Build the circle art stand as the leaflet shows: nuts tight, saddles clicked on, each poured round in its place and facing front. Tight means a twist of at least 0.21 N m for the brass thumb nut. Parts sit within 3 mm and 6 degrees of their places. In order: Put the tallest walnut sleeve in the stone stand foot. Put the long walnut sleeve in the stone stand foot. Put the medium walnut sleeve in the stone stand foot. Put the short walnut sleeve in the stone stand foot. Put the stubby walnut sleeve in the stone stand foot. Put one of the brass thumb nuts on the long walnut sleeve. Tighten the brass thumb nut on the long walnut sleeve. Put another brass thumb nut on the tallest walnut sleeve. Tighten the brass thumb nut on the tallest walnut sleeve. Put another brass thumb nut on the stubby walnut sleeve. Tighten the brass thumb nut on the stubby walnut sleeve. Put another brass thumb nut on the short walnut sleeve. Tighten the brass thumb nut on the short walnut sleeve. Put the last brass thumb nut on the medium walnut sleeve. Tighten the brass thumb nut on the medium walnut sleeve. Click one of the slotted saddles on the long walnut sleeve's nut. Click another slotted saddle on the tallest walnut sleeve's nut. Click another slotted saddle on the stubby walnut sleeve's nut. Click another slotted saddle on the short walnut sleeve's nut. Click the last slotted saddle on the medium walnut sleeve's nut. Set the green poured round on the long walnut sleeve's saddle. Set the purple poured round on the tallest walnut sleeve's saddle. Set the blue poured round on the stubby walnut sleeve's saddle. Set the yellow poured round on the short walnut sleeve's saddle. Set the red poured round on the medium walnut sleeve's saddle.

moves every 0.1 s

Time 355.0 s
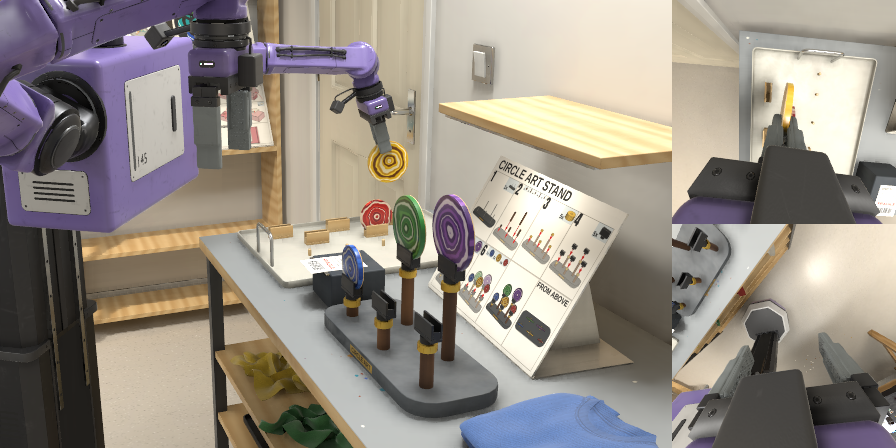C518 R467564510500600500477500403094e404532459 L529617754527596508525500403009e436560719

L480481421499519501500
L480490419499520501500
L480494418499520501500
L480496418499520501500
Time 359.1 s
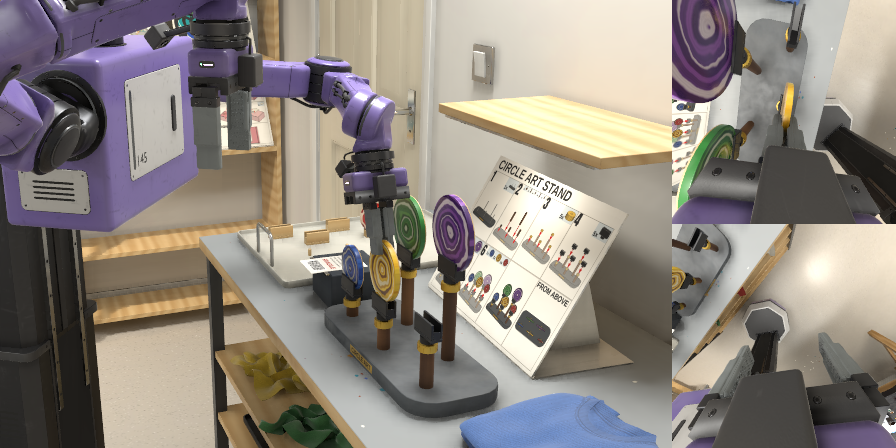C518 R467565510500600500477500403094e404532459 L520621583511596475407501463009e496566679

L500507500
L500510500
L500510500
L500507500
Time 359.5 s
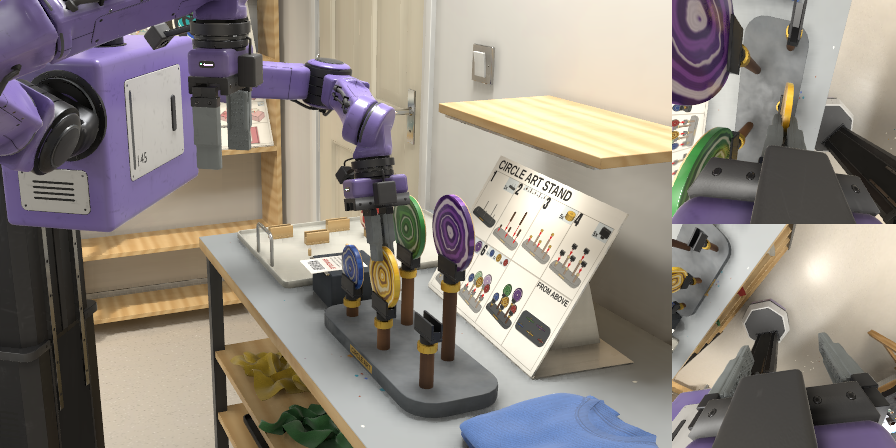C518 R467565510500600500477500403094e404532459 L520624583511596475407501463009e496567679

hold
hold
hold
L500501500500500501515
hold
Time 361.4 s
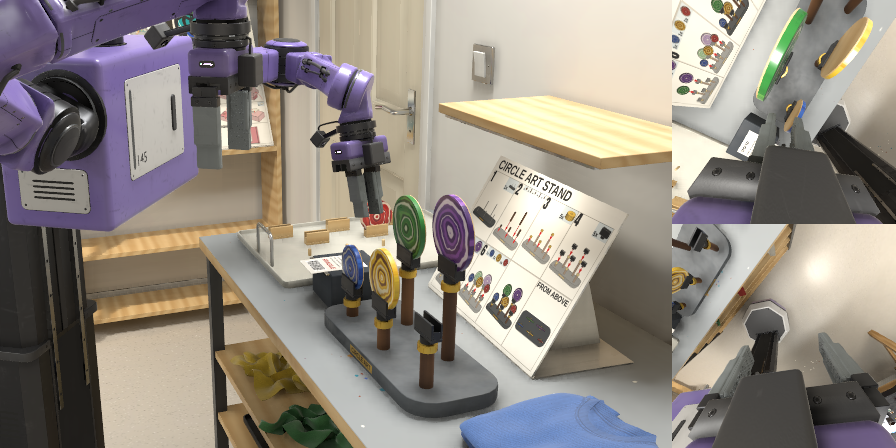C518 R467565510500600500477500403094e404532459 L515616621515598484426500433024e473560707

L497510584503477504500
L499511585503477504500
L501511585503476504500
L502511585503476504500
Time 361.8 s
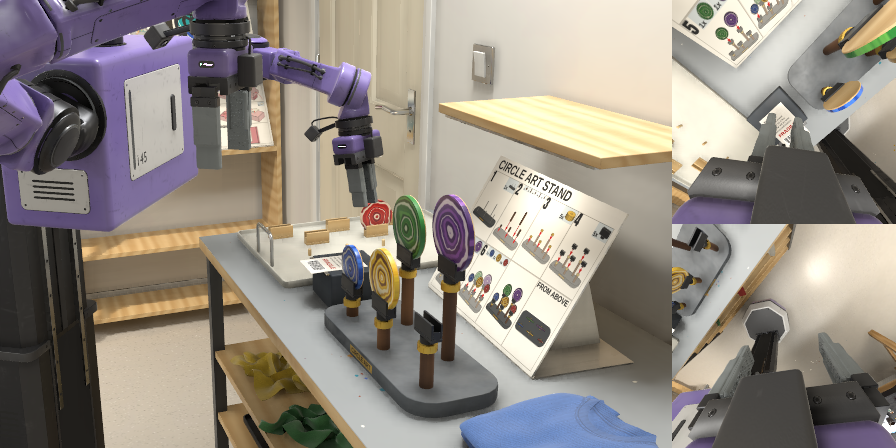C518 R467564510500600500477500403094e404532459 L515619649514598490446500416024e452559717

L504511584503476504500
L505511584502477504500
Re500500501 L506511584502477504500e470495503
L507510584502477504500
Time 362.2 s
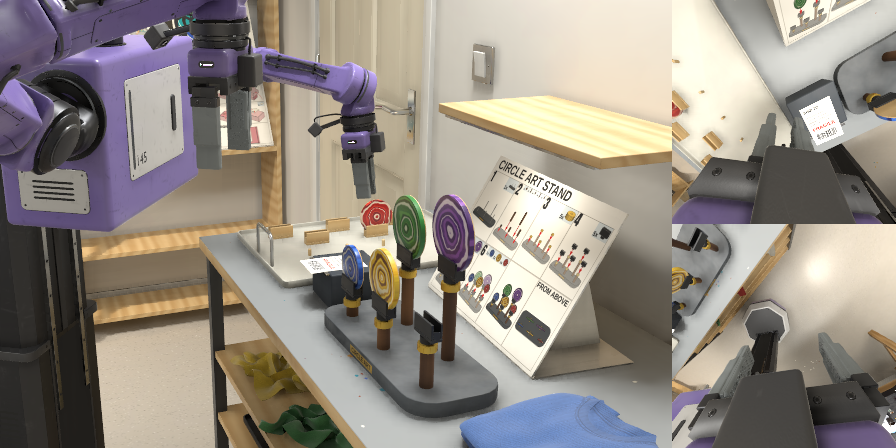C518 R467565510500600500477500403094e404532459 L517623676512599496470499404024e438558719

L508510584502477504500
L509510583501477504500
L509510583501477504500
L510511583501477504500
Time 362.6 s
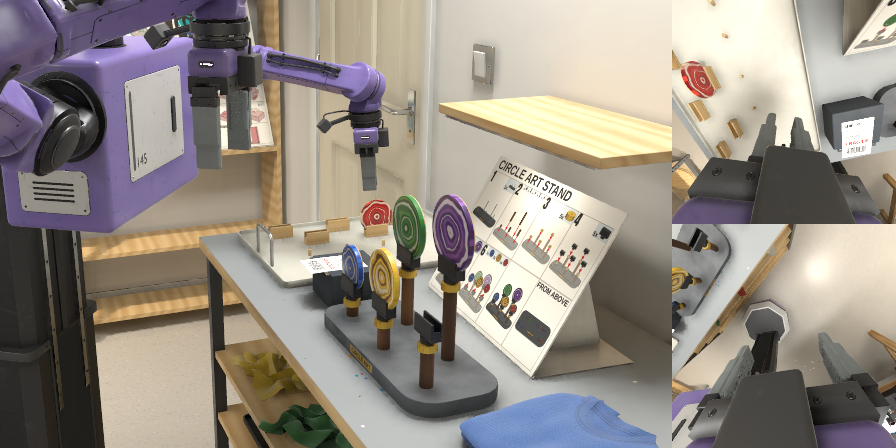C518 R467564510500600500477500403094e404532459 L519626700508600499493499400024e434557720

L510512582501477504500
L510514581500477504500
L510519578500478504500
L509523573500480503500
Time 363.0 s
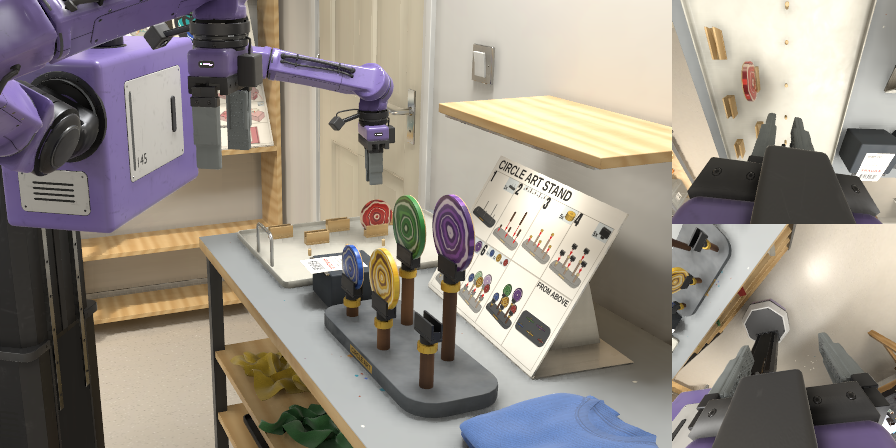C518 R467564510500600500477500403094e404533459 L523631731502600499523499403024e441558719

L507527556501484502500
L504527538501489501500
L502520519
hold
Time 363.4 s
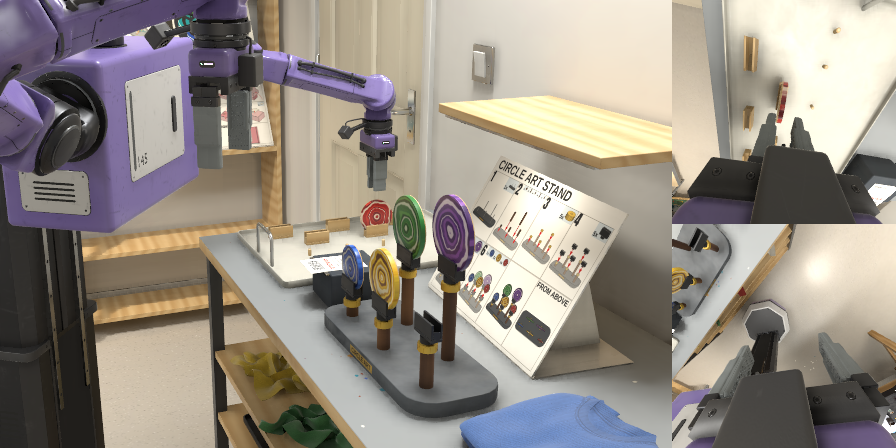C518 R467564510500600500477500403094e404533459 L525639745500600499536499407024e450560717

hold
hold
hold
hold
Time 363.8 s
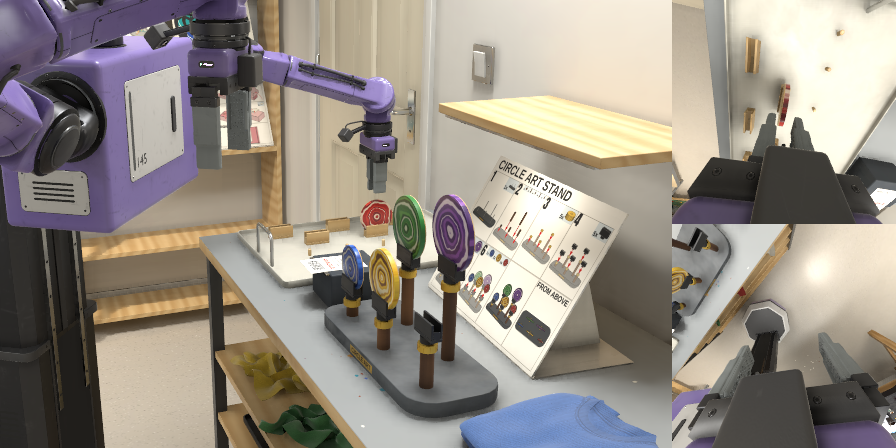C518 R467565510500600500477500403094e404532459 L525640746500600500537500407024e450560717

L500512501
L500524501
L500532501
L501530500
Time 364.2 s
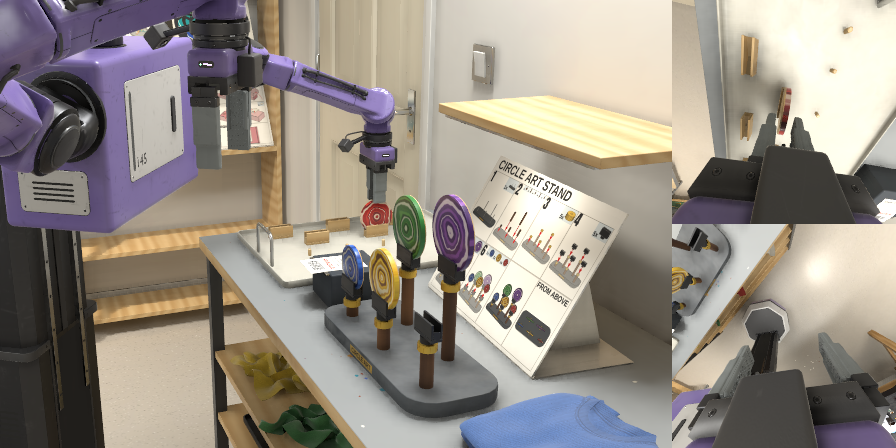C518 R467565510500600500477500403094e404532459 L525647747500600500537500407024e452561717

L500520500
L500510500
hold
L500500500500500500476
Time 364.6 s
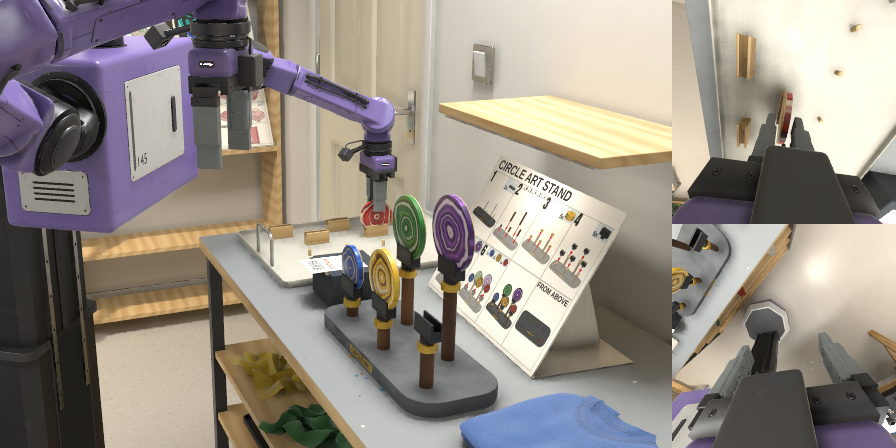C518 R467564510500600500477500403094e404532459 L525651747500600500537500407024e454562716

hold
hold
hold
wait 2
L500489500
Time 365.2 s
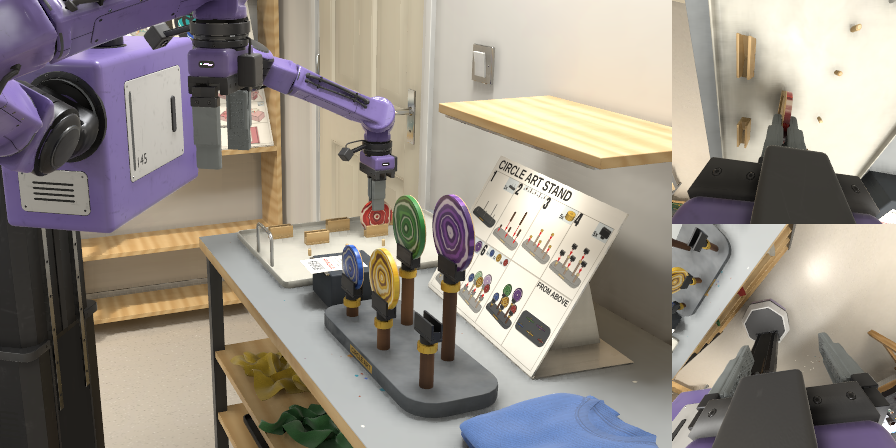C518 R467565510500600500477500403094e404532459 L525651747500600500537500407009e455562716

L500477499
L499459497500501500500
L496446494
L492436484500504500500
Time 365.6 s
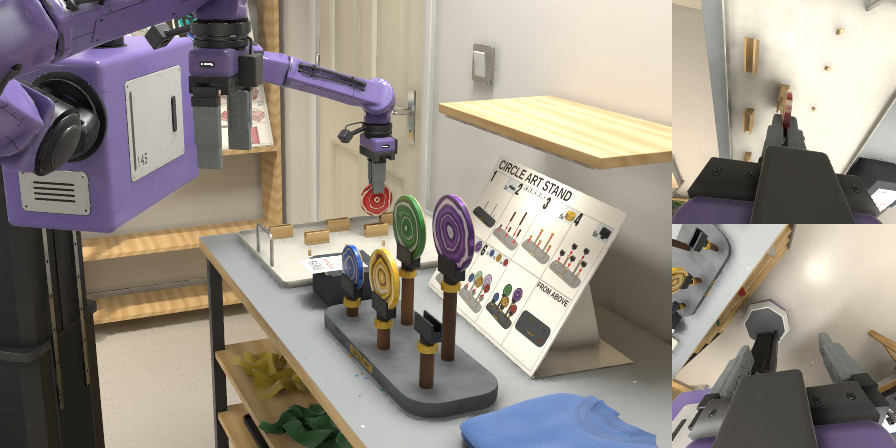C518 R467565510500600500477500403094e404532459 L525638746501600500536500407009e450561717

Re500500500 L487434472500506500500e465490507
L481442456500510501500
L475453444500512501500
L471467434499515501500
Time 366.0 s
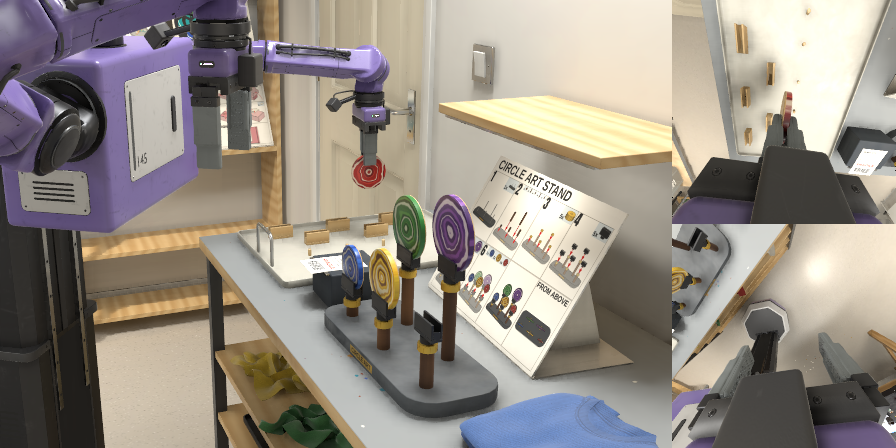C518 R467564510500600500477500403094e404532459 L520621734501600501528501404009e437558719

L469478428499516501500
L470486424499517501500
L473489422499517501500
L477490421499518501500
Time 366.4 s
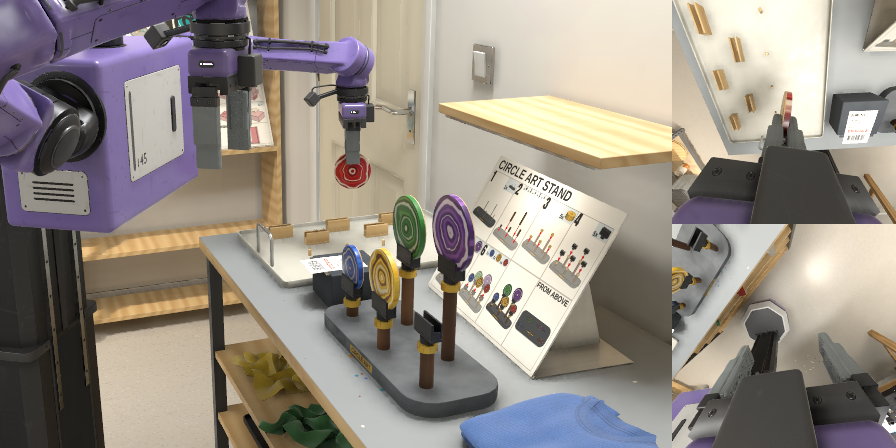C518 R467564510500600500477500403094e404532459 L510614710501600501510501400009e426556719

L481490420499518501500
L485490419499518501500
L489491418499518501500
L494490417499519501500
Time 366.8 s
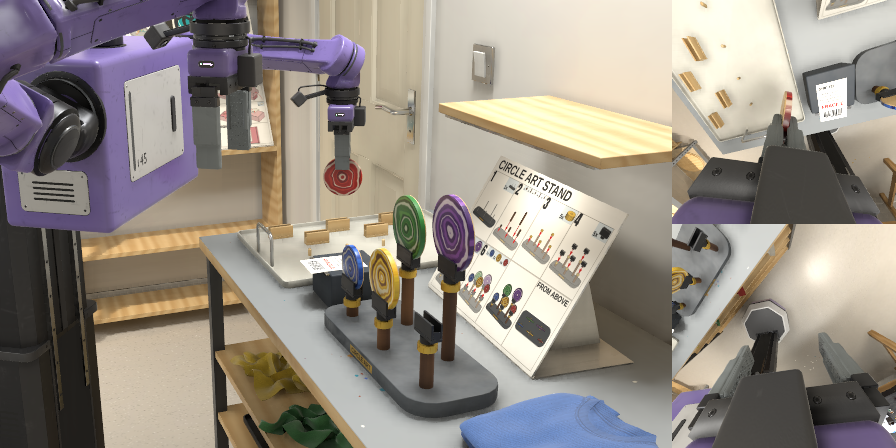C518 R467564510500600500477500403094e404532459 L504610680501600501487501401009e428556719

L498491417499519501500
L502490417499519501500
L505490417499519501500
L508489418499519500500
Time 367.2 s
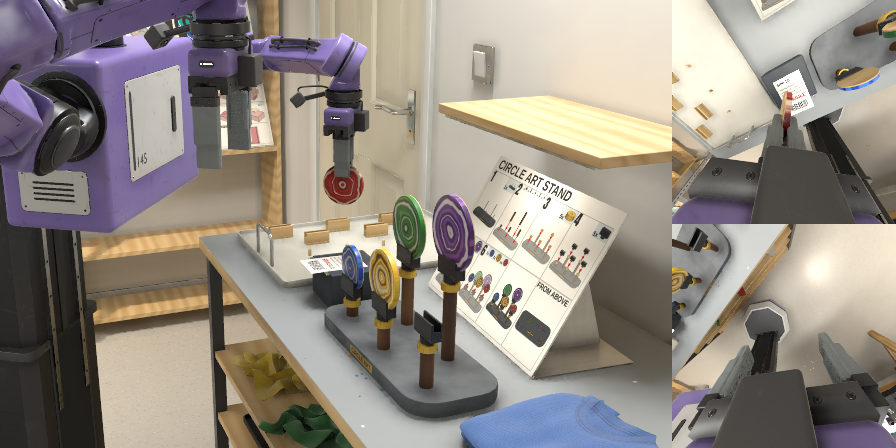C518 R467564510500600500477500403094e404532459 L505607653500600501466500406009e448557718

L512489418499518500500
L515489419499518500500
L518490419499518500500e577506449
L521490420500518500500e572503442
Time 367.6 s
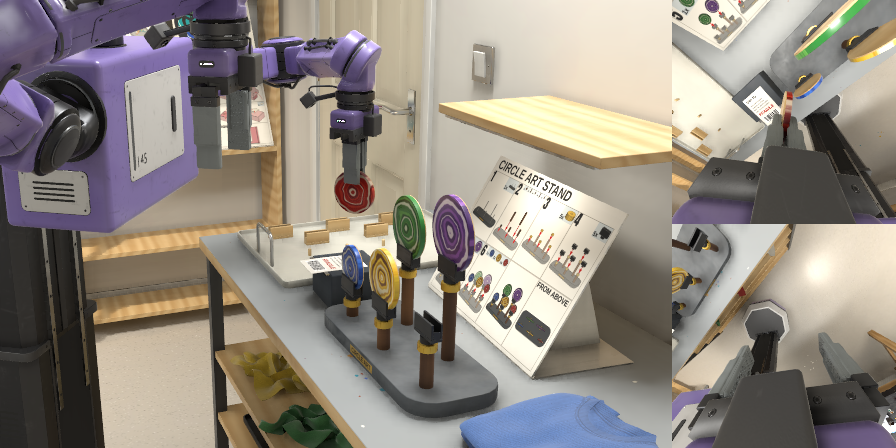C518 R467564510500600500477500403094e404532459 L510604627500600500447500415009e475559705

L523490420499518500500e564503435
L524489420499518500500e556499431
L525490421499518499500e547500427
L525490421499518499500e539499425
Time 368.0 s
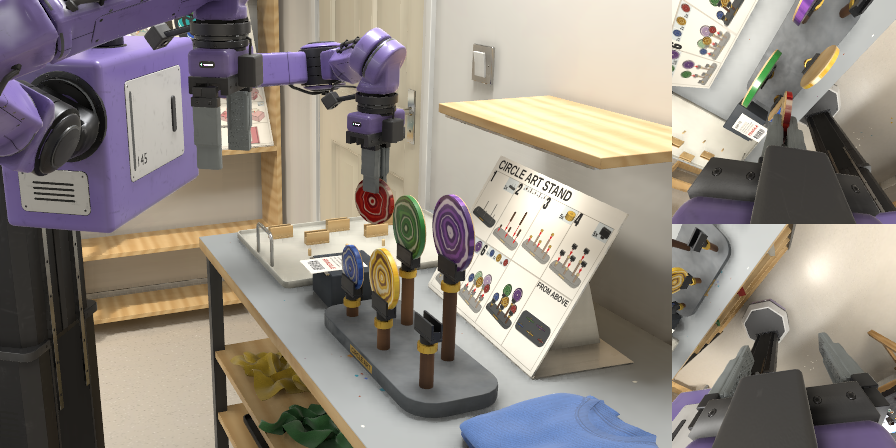C518 R467565510500600500477500403094e404532459 L518600601499600501431500428009e495559683

L525490422499518499500e531499423
L525490421499518499500e523499421
L525492421499518499500e516500418
L525497421499518499500e508502416
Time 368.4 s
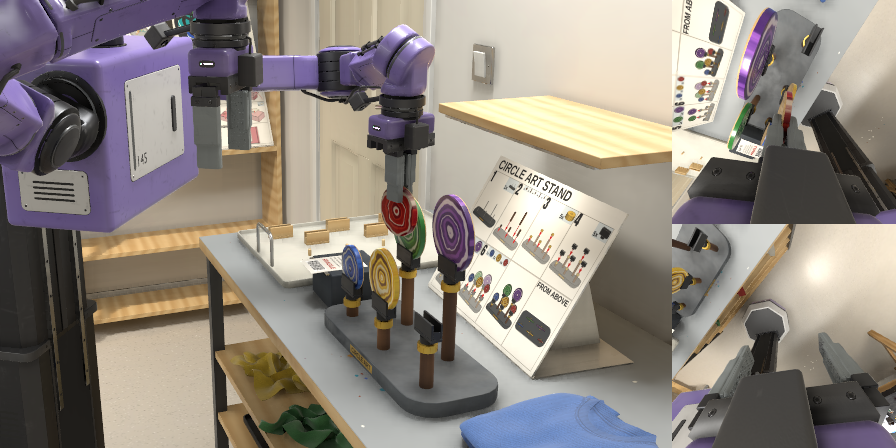C518 R467564510500600500477500403094e404532459 L527597575499600501417500444009e504559657

L524505423499518499500e500507416
L522520430499517499500e493515421
L519534440499514499500e487522433
L513541459499510499500e488522454
